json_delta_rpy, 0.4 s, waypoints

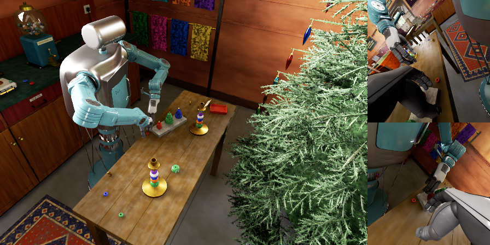R 346 -159 113, 1 0 -100, 13 99 0, 50, tips 15 14 125, 24 79 126, 7 79 125. L 322 9 67, 0 1 -100, -21 98 1, 50, tips 15 -14 125, 24 -79 125, 6 -79 125. Base. Camera 704 -1074 1010, -12 76 -64, 98 21 6

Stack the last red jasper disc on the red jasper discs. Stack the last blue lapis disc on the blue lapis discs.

{"right": {"position": {"x": -27.9, "y": -115.0, "z": -4.2}, "rotation": {"roll": -0.1, "pitch": 0.2, "yaw": 10.7}, "thumb": {"thumb_x": 0.1, "thumb_y": -0.4, "thumb_z": 0.0}, "index": {"index_x": 0.0, "index_y": 0.1, "index_z": 0.0}, "middle": {"middle_x": 0.0, "middle_y": 0.1, "middle_z": 0.0}}, "left": {"position": {"x": -5.4, "y": -69.9, "z": -16.5}, "rotation": {"roll": -0.5, "pitch": -0.4, "yaw": 12.9}, "thumb": {"thumb_x": 0.1, "thumb_y": 0.2, "thumb_z": 0.0}, "index": {"index_x": 0.0, "index_y": 0.4, "index_z": 0.0}, "middle": {"middle_x": 0.0, "middle_y": -0.1, "middle_z": 0.0}}, "base": {"forward": -0.1, "left": -0.1, "turn_left": 0.0}}
